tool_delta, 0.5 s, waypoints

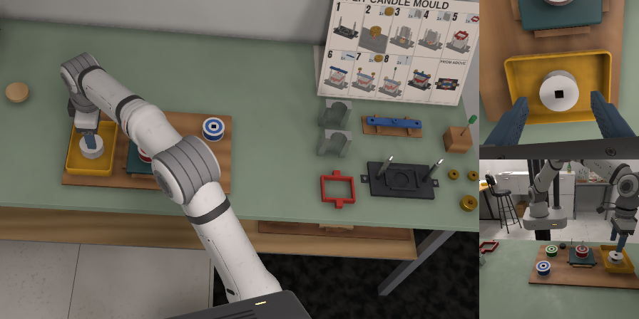R -231 1180 765, 0 100 1, -1 1 -100, 69. Camera 2084, 9 85 51, 99 -11 0

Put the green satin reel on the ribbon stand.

R613512473499500501500
